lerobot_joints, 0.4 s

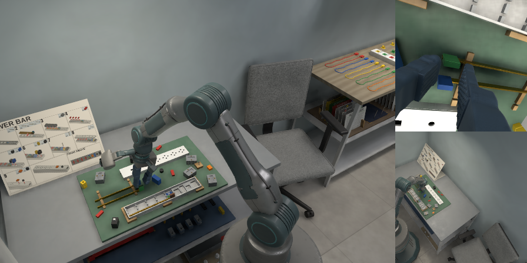R joints -17 34 104 20 38 7, 555 213 857, 2 22 -97, 9 97 22, 26. Torso joints 112. Base. Camera -285 532 1862, 62 -46 -64, -59 -81 1
{"j1.pos": -16.9, "j2.pos": 34.1, "j3.pos": 103.9, "j4.pos": 19.5, "j5.pos": 38.5, "j6.pos": 7.5, "grip.pos": 29, "t1.pos": 112.1, "forward.pos": 0.0, "left.pos": 0.0, "turn_left.pos": 0.0}

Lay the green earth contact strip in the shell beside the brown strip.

{"j1.pos": -16.9, "j2.pos": 35.4, "j3.pos": 104.2, "j4.pos": 20.2, "j5.pos": 36.9, "j6.pos": 6.6, "grip.pos": 29, "t1.pos": 112.0, "forward.pos": 0.2, "left.pos": -0.2, "turn_left.pos": 0.0}
